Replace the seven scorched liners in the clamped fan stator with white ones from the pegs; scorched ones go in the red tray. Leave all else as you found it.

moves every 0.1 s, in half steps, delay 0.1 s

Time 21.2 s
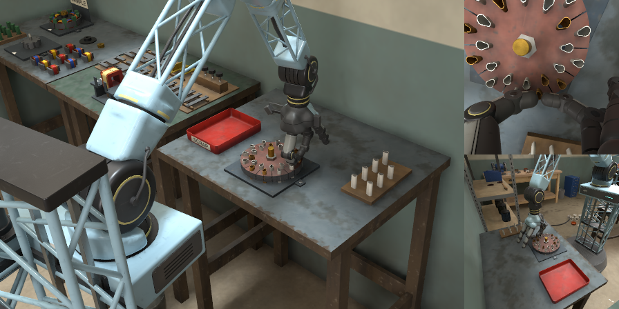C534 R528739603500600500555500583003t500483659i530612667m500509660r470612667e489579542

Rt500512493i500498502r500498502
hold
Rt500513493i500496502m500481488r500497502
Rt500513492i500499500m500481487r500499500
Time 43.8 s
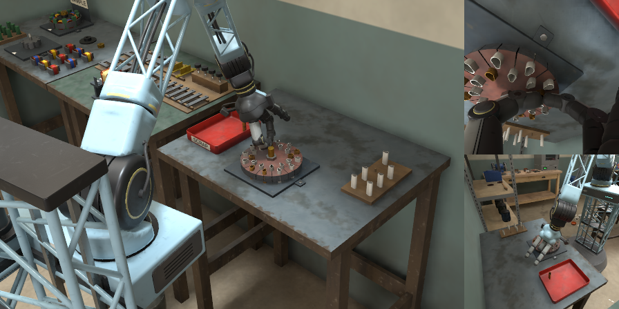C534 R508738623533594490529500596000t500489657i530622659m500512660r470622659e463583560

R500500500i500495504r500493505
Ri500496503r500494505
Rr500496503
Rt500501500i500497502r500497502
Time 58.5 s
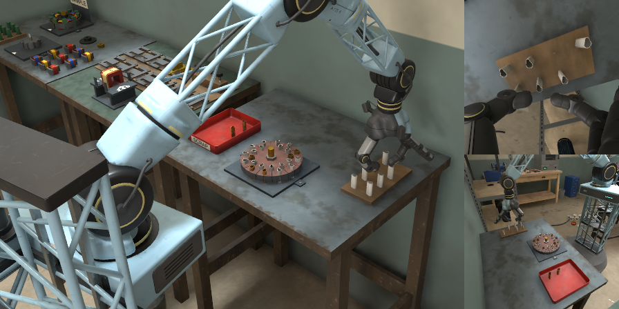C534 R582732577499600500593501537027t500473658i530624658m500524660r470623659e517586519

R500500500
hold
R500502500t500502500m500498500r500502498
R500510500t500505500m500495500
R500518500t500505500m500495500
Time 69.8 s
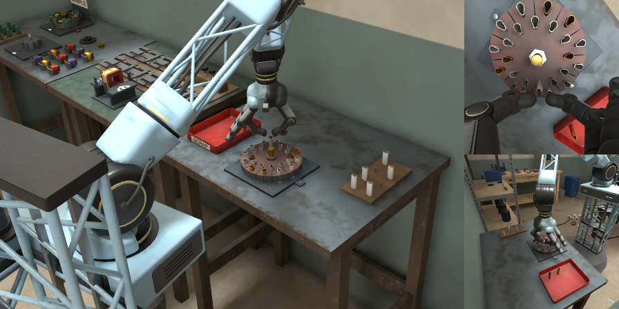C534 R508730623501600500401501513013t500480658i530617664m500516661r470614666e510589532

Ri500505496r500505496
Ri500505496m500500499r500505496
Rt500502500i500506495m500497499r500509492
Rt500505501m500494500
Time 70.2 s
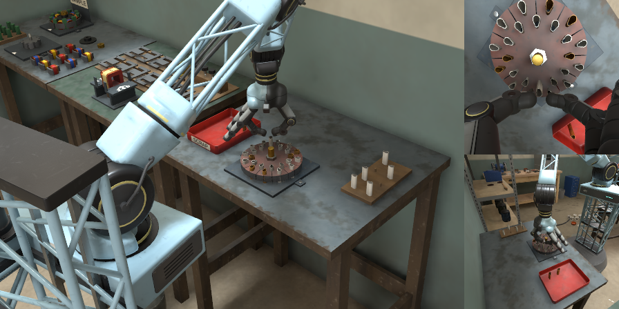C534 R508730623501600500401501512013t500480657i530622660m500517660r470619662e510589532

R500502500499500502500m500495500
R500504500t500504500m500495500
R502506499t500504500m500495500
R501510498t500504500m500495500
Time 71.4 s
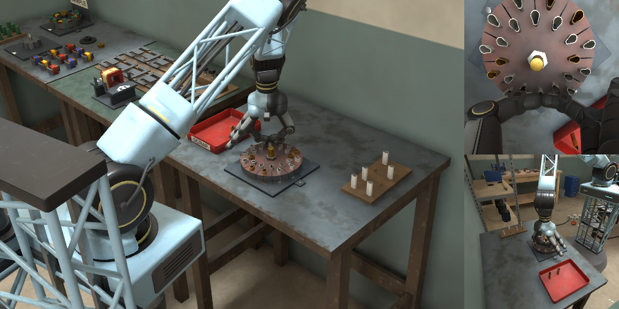C534 R508737622500600500401500513000t500489655i530614666m500507658r470611668e511592534

R497540497i500497502r500499500
R497534497
R497536497
R497536497
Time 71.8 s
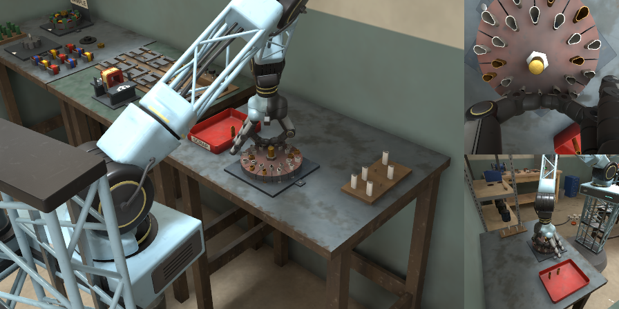C534 R508739622500600501401500513000t500488654i530606672m500506656r470603673e512594535

Ri500502498
hold
hold
R497526497t500503503i500506496m500495501r500507495
R497514497t500498504i500514490m500502503r500508495
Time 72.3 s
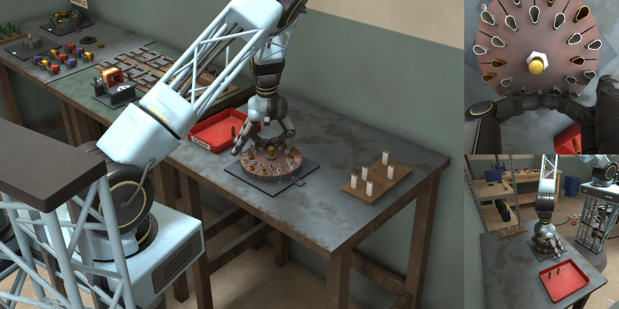C534 R508740622501600501401501512000t500488653i530602674m500506656r470602674e512594535

R497492497t500492504i500521485m500510504r500516489
R497470497t500491504i500517487m500513504r500522483e500486485
R493458494496496501500t500492502i500511491m500511502r500515488e498482485
R487462488489490501500e495486494
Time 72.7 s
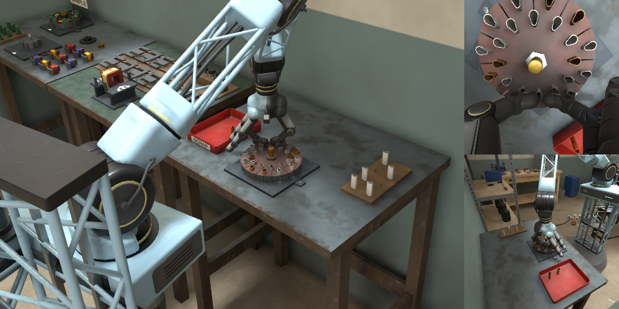C534 R507737622500600500401500512008t500483657i530616664m500514660r470616665e511592534

R470480474479480500500i500505496r500505496e490500514
R455496462468470501500r500505496
R447502455463464499500r500503497
R448504457464464496500i500505496
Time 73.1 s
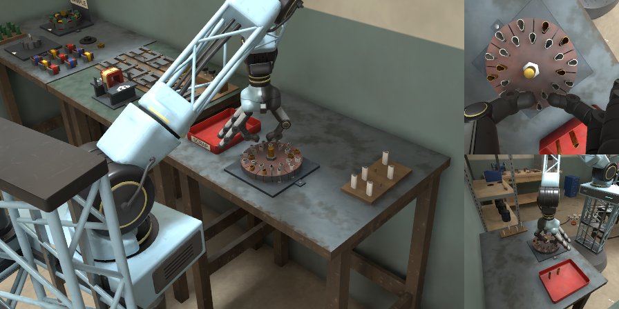C534 R501732616500599486400500498018t500478657i530620661m500520660r470624658e509592535

R461508470472474496500r500502498
R478512483482486497500
R492524491
R497532497
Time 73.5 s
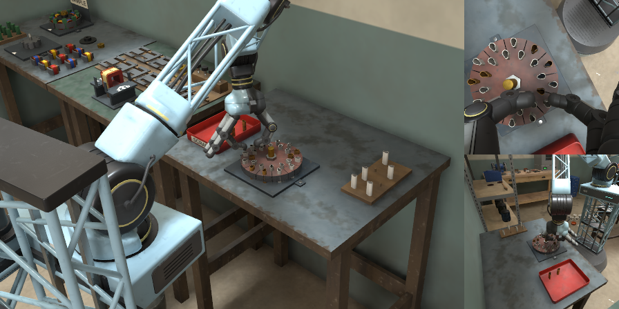C534 R493733609507594468402500479019t500478658i530623659m500520660r470623659e504594543

R500528500i500503497
R500518500
hold
hold
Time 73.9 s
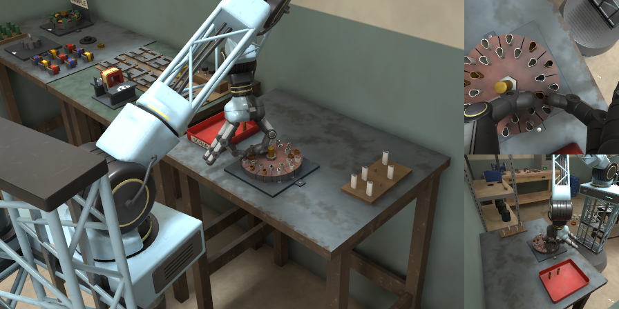C534 R493738609507594467402500478019t500478658i530623659m500520660r470623658e504598546

hold
R502504501500498500500t500503500i500502498m500496500r500501499
R501506502t500505500m500495500
Rm500495500
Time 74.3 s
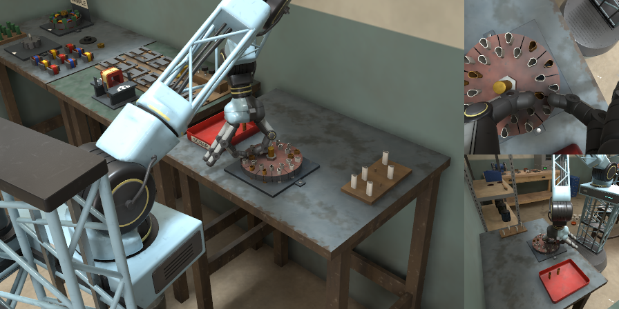C534 R493739609508594467403500478016t500479658i530622659m500518660r470623659e504598546

Rt500499500m500495500r500502498
Rm500495500
Rm500495500
Rm500495500
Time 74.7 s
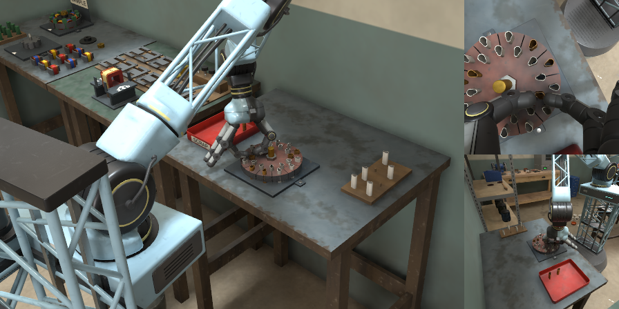C534 R493739609508594467403500478010t500479658i530621660m500512660r470622660e504598546

Rt500509496i500501499m500487492r500501499
Rt500518490i500498502m500475481r500498502
Rt500525484i500494505m500466470r500494505
Ri500492506r500492506
Rt500526483i500492506m500464469r500491506
Ri500493505r500493505
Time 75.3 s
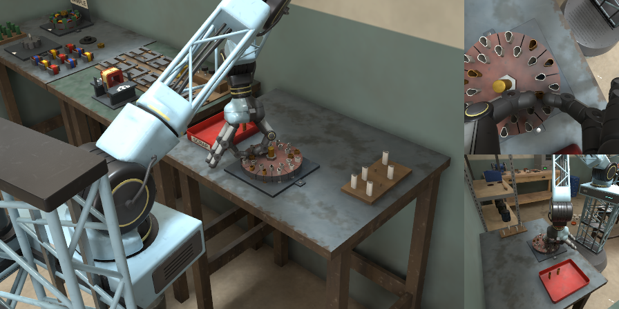C534 R493739609508594467403500477009t500480658i530614666m500512661r470614666e504598546

R501500498i500493504r500492505
R501498498i500494504r500492505
R501496498i500495503
R501494498i500494503m500463468r500495503
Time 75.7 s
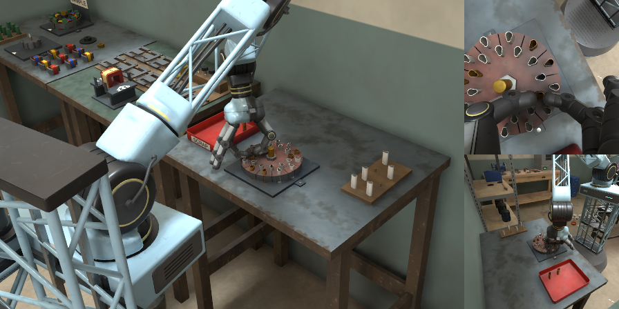C534 R493739609508594467403500477009t500480659i530607671m500512662r470605672e504598546

R500492500i500496502r500496502
R500490500i500496502
R498488499i500496502r500497501
R498486499
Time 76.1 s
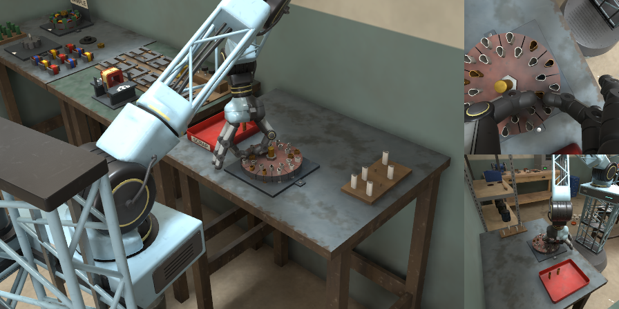C534 R493738609508594467403500478008t500480660i530601674m500512662r470600674e504598546

R498486499i500497501r500497501
R500488500i500497501r500496501
R500490500
Ri500497501r500498501
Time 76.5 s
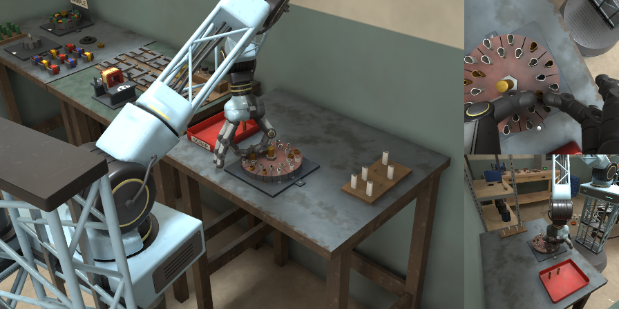C534 R493737609508594467403500478008t500480660i530596676m500512662r470595676e504597545

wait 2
R498496499t500514492i500501500m500479486
R498498499t500499500m500499500
Rm500501500
R500498500
R500492500t500499500m500502500
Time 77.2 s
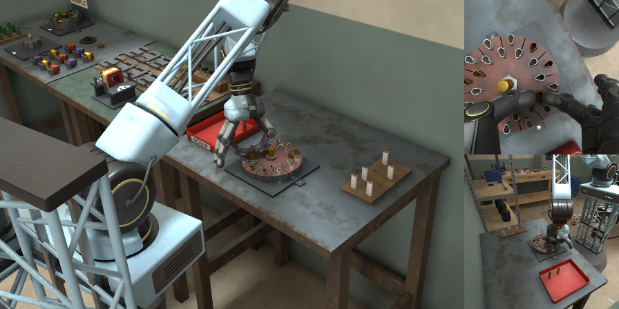C534 R493737609508594467403500477009t500479660i530596676m500512662r470595676e504597545

R500482500t500498500m500502500
R501470498500504500500t500496499i500507496m500506499r500507496
R501464498502512501500t500498499i500516491m500506499r500517491
R502474501508532502500t500501499i500522486m500504499r500517491e514484475
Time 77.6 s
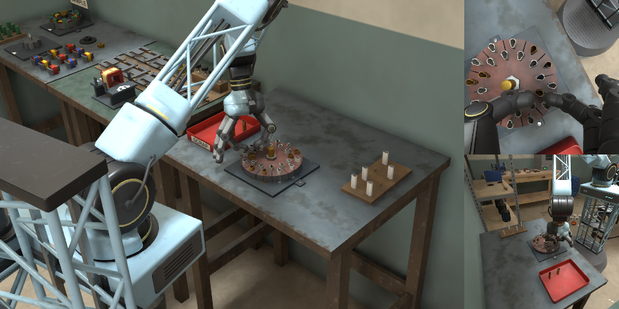C534 R493732609507594467402500480015t500477659i530599674m500516661r470598675e503594544

R504488501512552501500t500503499i500518488m500501499r500516490e519486470
R507498498515572500500i500513490r500514489e517478465
R502500499520586497500i500508494r500511491
R502500499521592494500i500505496r500508494
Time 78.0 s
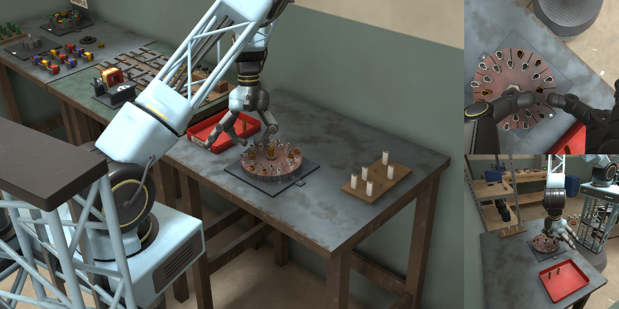C534 R494730609495597476403500523015t500479658i530621660m500518660r470619662e505590538

R502498499519592491500t500501500
R501498498516590488500
R501500498515586486500i500502498
R498506499511574484500
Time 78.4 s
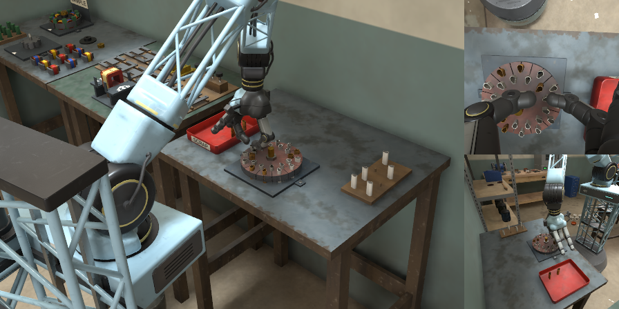C534 R494730610493600493439501579015t500480658i530622659m500518660r470624657e500579533

R498516499508560488500
R499524502504540493500
R500526500502520494500
R500522500501508498500
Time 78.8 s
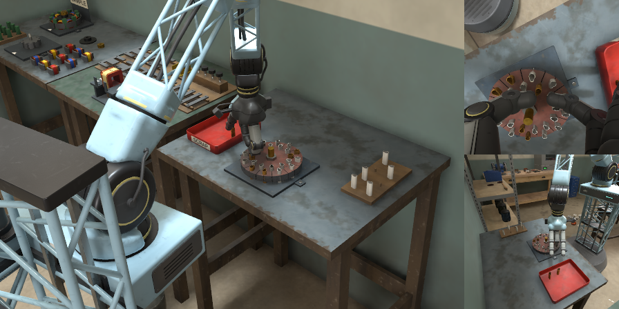C534 R494734610499600500475500597015t500480658i530623659m500518660r470624657e490574537

R498514499
R502506499
hold
hold
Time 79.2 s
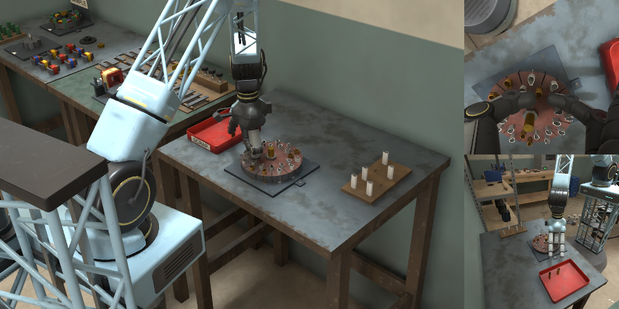C534 R494736610500600500477500597015t500480658i530623659m500518660r470624657e489575539

R500504500t500502500i500502498m500498500
R501506498t500505500m500495500
Rm500495500
Rt500500499m500495500
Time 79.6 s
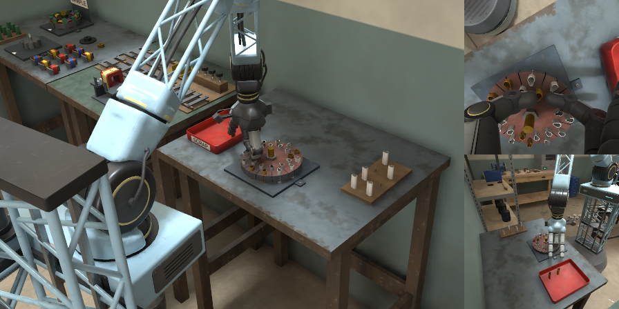C534 R494737610500600500476500597010t500482658i530622659m500515660r470624657e489576539

Rt500499499m500495500
Rm500495500
Rt500501499m500499499
R500500500t500508497i500501499m500491495r500498502
Rt500516492i500498502m500480486r500495504
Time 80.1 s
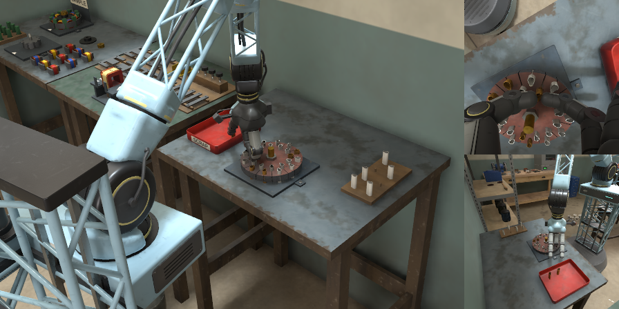C534 R494737610500600500476500597004t500481658i530622660m500509660r470624657e489576539

Rt500523485i500495504m500469475r500492506
Rt500524484i500492506m500467472r500492506
Rt500525483i500492506m500465471r500492506
Ri500495504r500492505
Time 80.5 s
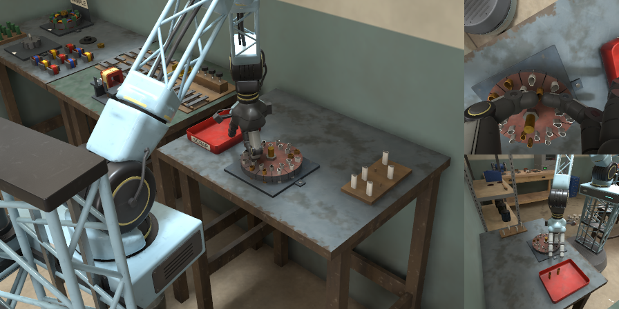C534 R494737609500600500477500597003t500483658i530615665m500510660r470617663e489576539

R499500502m500465470r500492505
R499498502i500499500r500492505
R499496502r500492505
R499494502i500498501r500492505
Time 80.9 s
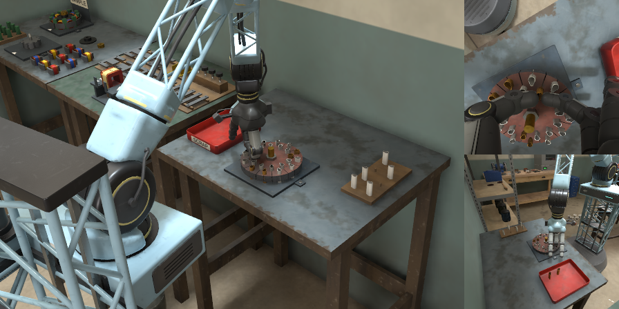C534 R494737609500600500477500597003t500483659i530608670m500510661r470607670e489575539

R499492502i500494503m500465469r500491504
R499488502
R499486502i500494503r500495502
R500484500t500524481i500494503m500465468
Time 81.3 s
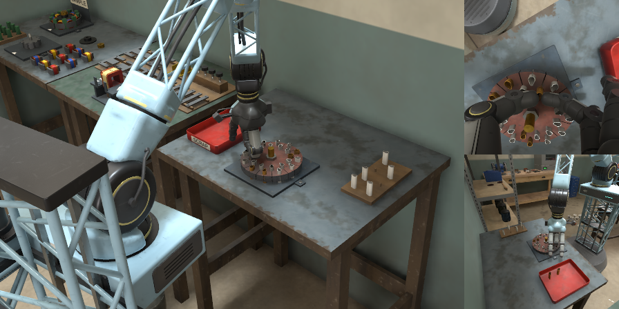C534 R494736610500600500476500597003t500483660i530603673m500509662r470597675e489575539

R500482500
R500482500i500495502
R500484500
R500478500e501492490
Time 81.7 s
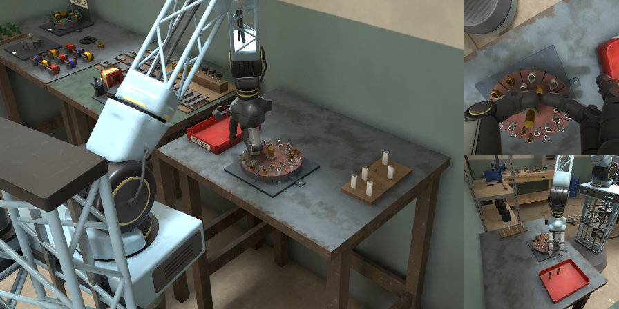C534 R494734610500600500476500597003t500483660i530597675m500509662r470595676e489574538

R500476500e501492490
R500474500e499490489
R498472499e497488489
R498470501500502500500e493488488
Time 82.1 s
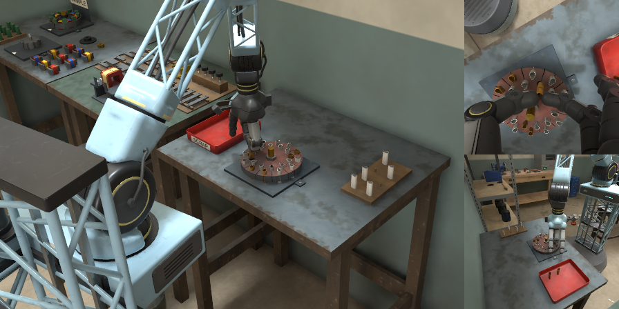C534 R494730610500600500476500597003t500483660i530595676m500509661r470595676e488572535

R488474513500508500500e487494500
R474488530500514500500e480502517
R454498557500524500500e465512540
R437500579500536500500e452520557
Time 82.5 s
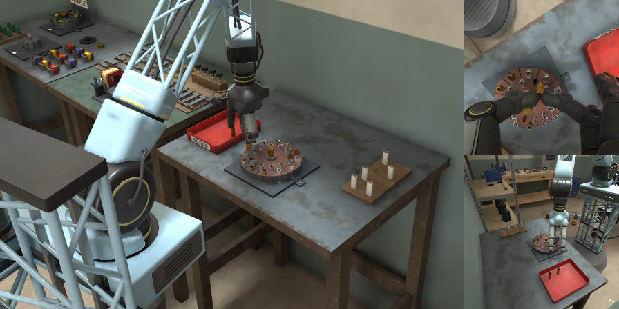C534 R491725613500600500482500598003t500483660i530595676m500509661r470595676e486570535

R424500594500542500500e443526566
R422500596500542500500e438530567
R431506584501538498500e445532559
R447514566501530498500e457530548
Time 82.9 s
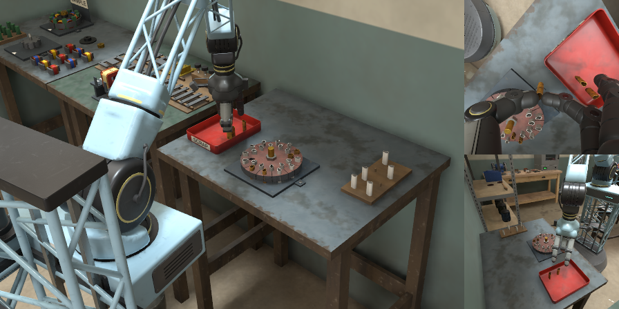C534 R477725632500600499511501599003t500483660i530595676m500509661r470595676e474575549

R467534540502518501500
R486552519502508501500
R496558505
R499548502
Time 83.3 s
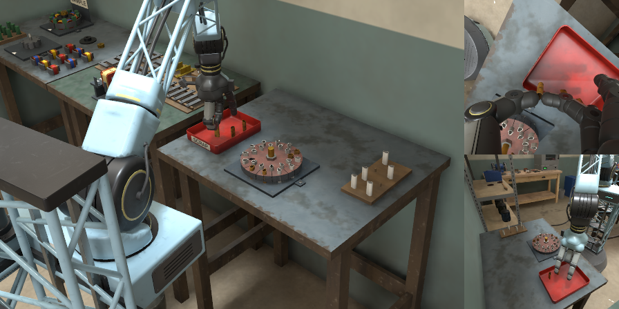C534 R469732642500600499526501596003t500483660i530595676m500509661r470595676e468583558

R500532500
R501520498
R501510498
hold
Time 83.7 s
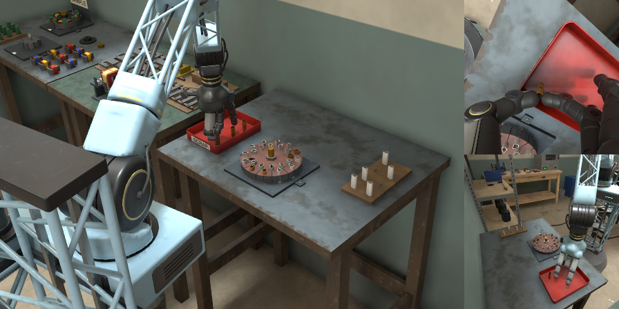C534 R469740642500600500526500597003t500483660i530595676m500509661r470595676e469587561

hold
Rt500513491m500479486
R500502500t500500499m500499500
Rt500499500m500501500
Rt500499500
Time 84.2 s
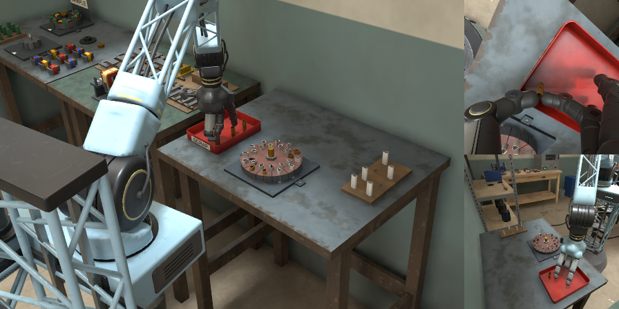C534 R469740642500600500526500597003t500483660i530595676m500509661r470595676e469587561

R500492500t500499500m500502500
R502478499t500498500
R507458498500502500500t500496500i500510495m500506500r500510495
R514446496500504500500t500494499i500517491m500508499r500517491
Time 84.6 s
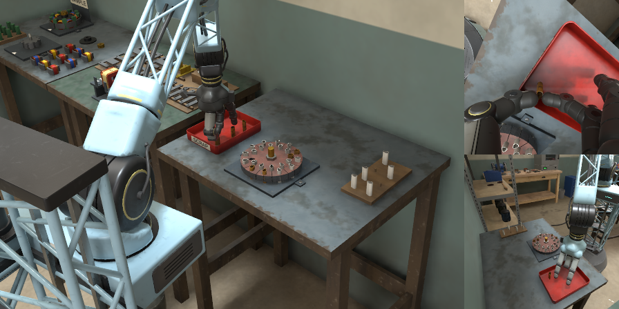C534 R469738642500600500526500597006t500482659i530595676m500511662r470595676e468586561

R537450488500508500500t500492499i500517490m500510499r500517490
R567464478500514500500t500493499i500516489m500509499r500516489
R598482471500520500500t500496499i500514490r500513490
R617494466500526500500i500510492
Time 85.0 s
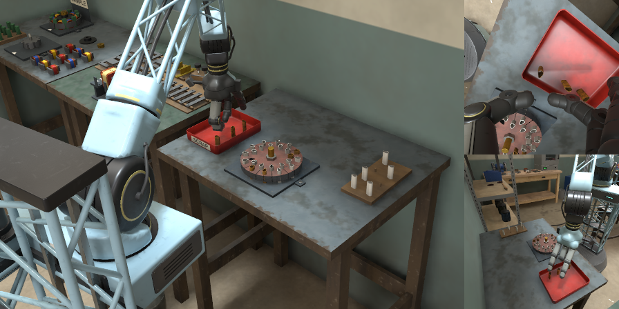C534 R477728640501600500532500595023t500475658i530613666m500521661r470613666e471580555

R624500462499528502500i500506495r500506495
R626500460499526502500r500504497e561506470
R628500461500526500500e559508471
R626500460501528498500e554510474
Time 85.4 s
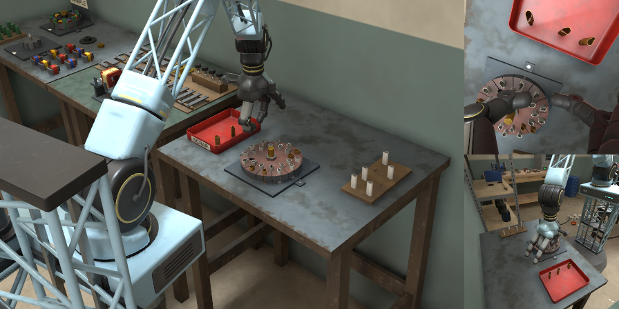C534 R503727632500600500550500587027t500473657i530624658m500524660r470623658e482580548

R624500462500528500500
R624500462500526500500
R628500463501526498500
R626500460501526498500
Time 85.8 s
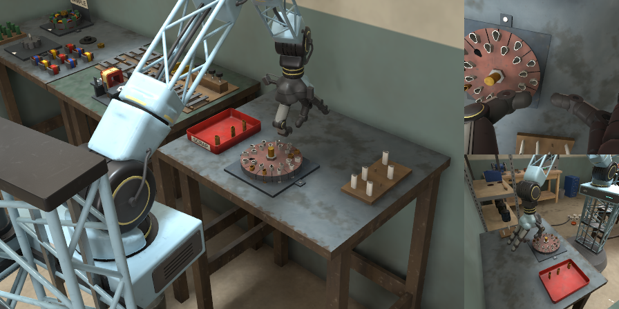C534 R530727623500600500566500575027t500473657i530624657m500524660r470625657e494583543

R626498460500526500500
R626498460500528500500
R624500462500528500500
R623500464501526498500
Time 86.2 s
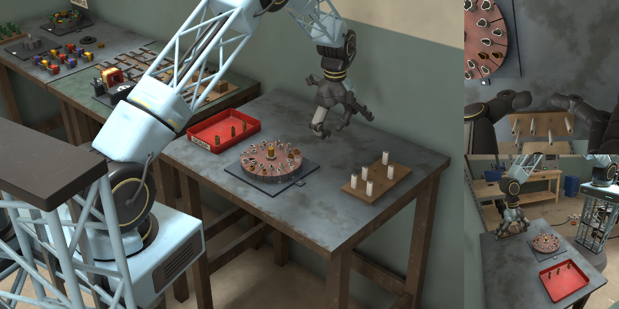C534 R557727614500600500580500560027t500473657i530624657m500524660r470624657e504588538

R622500463501526498500
R613502465501524498500
R588512472501518498500e541544487
R560522482500512500500
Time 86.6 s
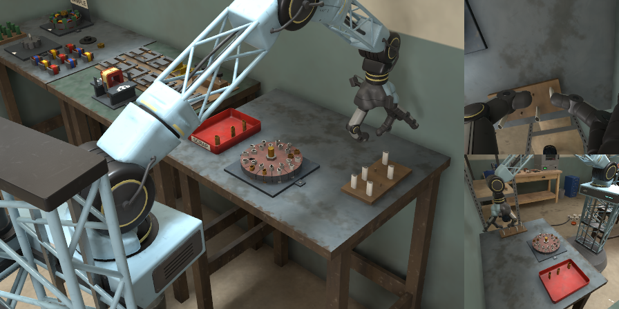C534 R583727606500600500590500543027t500473657i530624657m500524660r470624657e514598535

R529522492501506498500
R509514497
R498506499
hold
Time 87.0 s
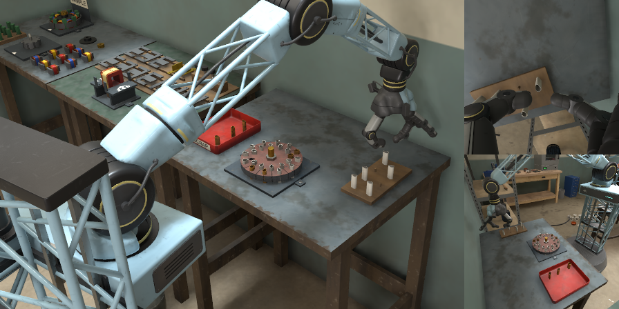C534 R591732604500600500593500538027t500473657i530624657m500524660r470624657e519604534

hold
hold
hold
hold
R500510500t500504501m500496500
